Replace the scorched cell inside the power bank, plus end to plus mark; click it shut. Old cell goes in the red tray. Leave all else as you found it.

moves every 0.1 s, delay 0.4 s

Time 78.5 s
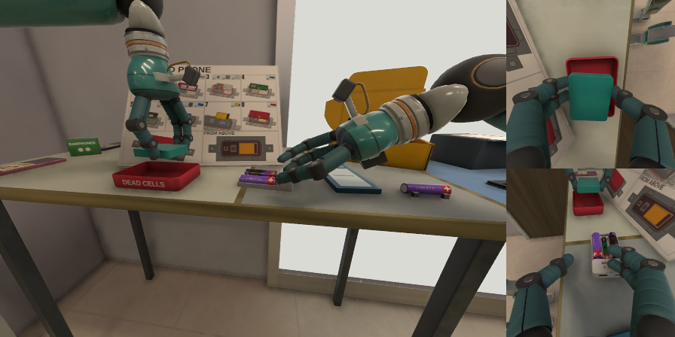C518 R518521315415548523524497597050t500466645i512532647m488533646e621512253 L456515327506600499476500403054t500535645i512464646m488464646e392470288 E504518

L459514503
L475522502
L489527502
L496524502
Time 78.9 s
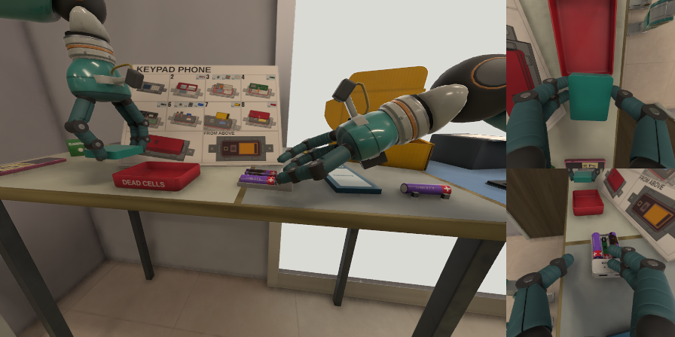C518 R518521315415548523524497597050t500466645i512532647m488533646e621512253 L433516329505600499476500403054t500535645i512464646m488464646e379466275 E504518

Rm500510503 L499517502e500501500
L500509501e500499500
hold
L500503501
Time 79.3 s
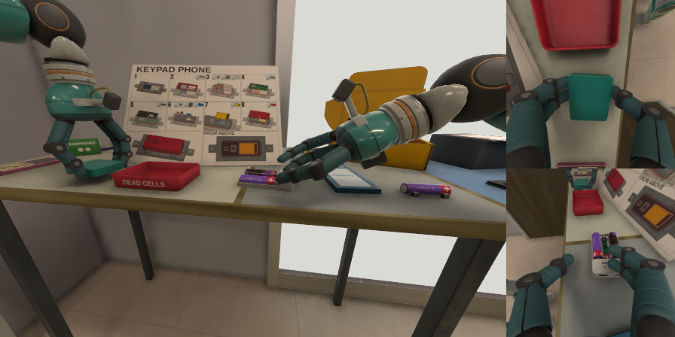C518 R518521315415548523524497597050t500466645i512532647m488533646e621512253 L425526329505600499476500403054t500535645i512464646m488464646e377467271 E504518

hold
Lt500473492i500523495m500523495
Lt500491498i500508499m500508499
Rm500510502 L500504501t500501500i500499500m500499500
Lt500502500i500498500m500498500
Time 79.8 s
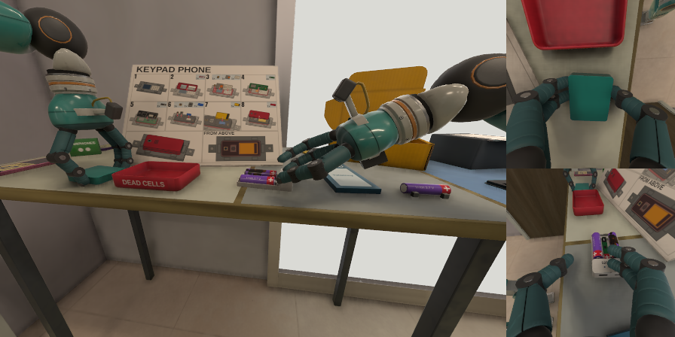C518 R518521315415548523524496597050t500466645i512532647m488533647e621512253 L425528329505600500476501403054t500536645i512464646m488464646e377467271 E504518

Lt500502500i500496500m500496500
Lt500502500i500495500m500495501
L501502502t500504500i500495500m500493501
L501500502t500504500i500495500m500492501
L500496502i500498500m500491501
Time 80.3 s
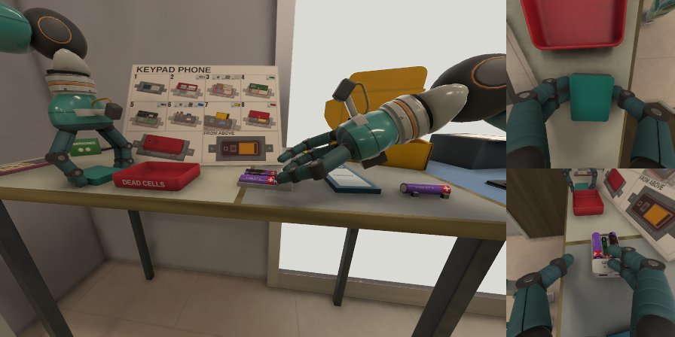C518 R518521315415548523524496597050t500466645i512532647m488533647e621512253 L425528329505600500476501403059t500540645i512462646m488464645e376467271 E504518

L500489502t500501500m500492501
L500483501i500501500m500499500
L501488501m500503500
hold
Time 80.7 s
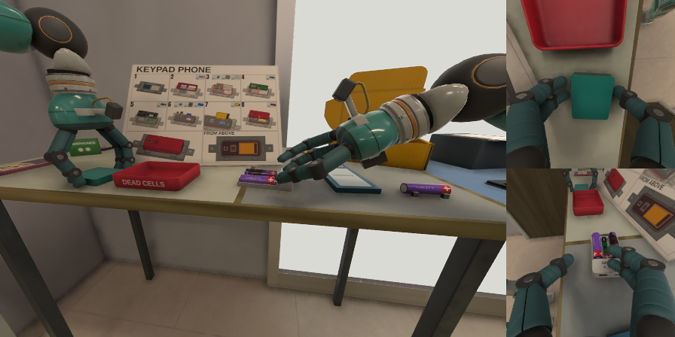C518 R518521315415548523524496597050t500466645i512532647m488533647e621512253 L425527329505600499476500403069t500544645i512457646m488457646e377467271 E504518

hold
hold
L507498501503500500500t500491501i500508500m500508500
L515495501506500501500t500487501i500512500m500512500
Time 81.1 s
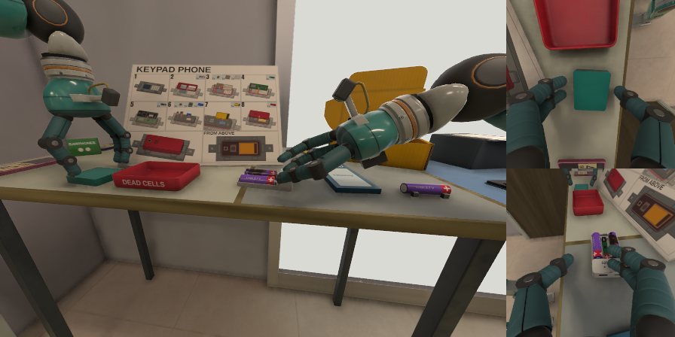C518 R518521315415548523524496597050t500466645i512532647m488533647e621512253 L426522329505600499476500403069t500544645i512458646m488457647e377465271 E504518

Rm500510501 L526491501510500501500t500488500i500512500m500512500
L536488501513500501500t500488500i500512500m500512500
L543488501514500500500t500488500i500512500m500512500
Rm500510502 L548491501513500499500t500496499i500502499m500503499
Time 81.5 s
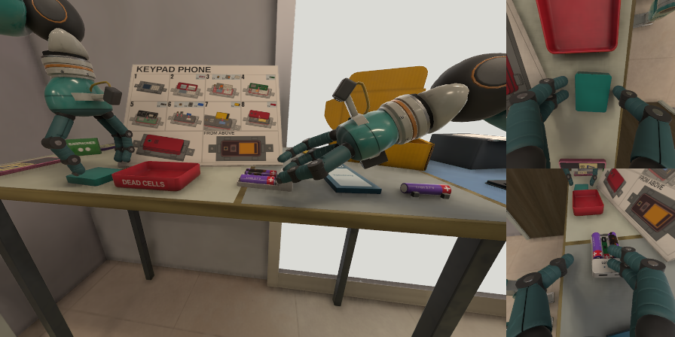C518 R518521315415548523524497597050t500466645i512532647m488533647e621512253 L429521329504600503476504403056t500537646i512464646m488463647e377465272 E504518

L550496502510500497500t500486495i500511497m500512497
L550499502506501496500t500498500i500502500m500502500
L550500502501501497500t500487496i500510498m500510498
L550501503496500497500t500503502i500499501m500500501
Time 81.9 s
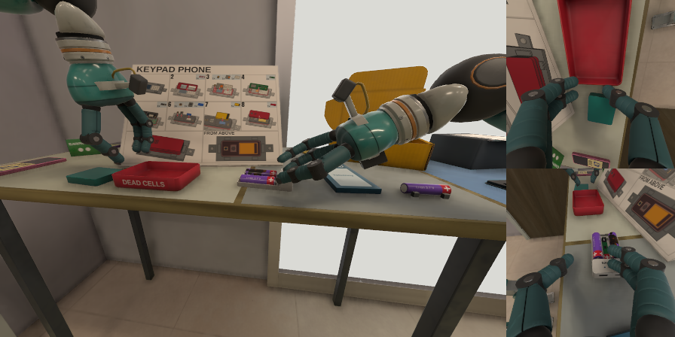C518 R518521315415548523524497597050t500466645i512532647m488533646e621512253 L447516329504597524476524406031t500524646i512476646m488476647e381467278 E504518

L550501504491500499500t500495499i500504499m500505499
Rm500510503 L551501504488501501500t500506503i500498502m500498502
L551501504485501503500m500498501
L551502504482500504500e563495526
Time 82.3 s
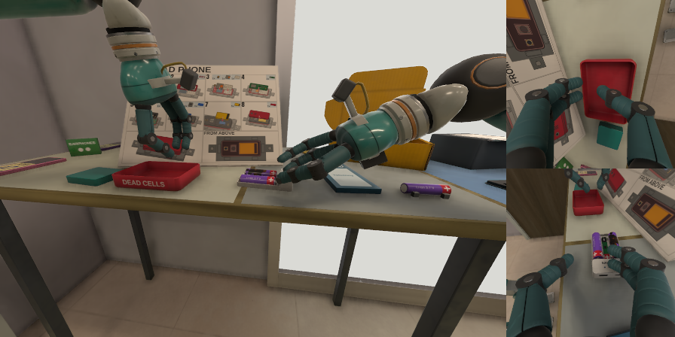C518 R518521315415548523524497597050t500466645i512532647m488533646e621512253 L469515330509596526477528407015t500515643i512483645m488483645e395473291 E504518

L546505503483500506500e559488519
L540507503486500506500e555488513
L529507503490500505500e541489507
L519506503494500503500e528490504
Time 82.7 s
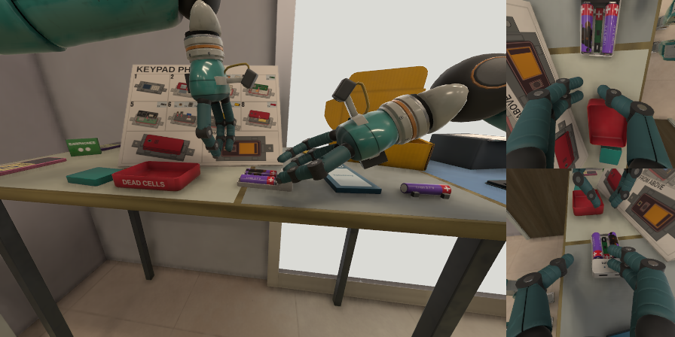C518 R518521315415548523524497597050t500466645i512532647m488533647e621512253 L492516331505600504476505403022t500520646i512481647m488481646e421474304 E504518

L508503502497500501500e511495501
Le501498500
hold
L500501502
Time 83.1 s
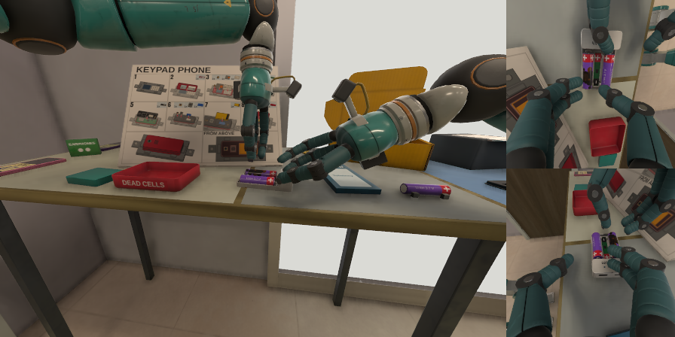C518 R518521315415548523524497597050t500466645i512532647m488533647e621512253 L505518331497599487476487404023t500521646i512480647m488481647e440469308 E504518

hold
L500503502
L500509502
L499516502
L499519503
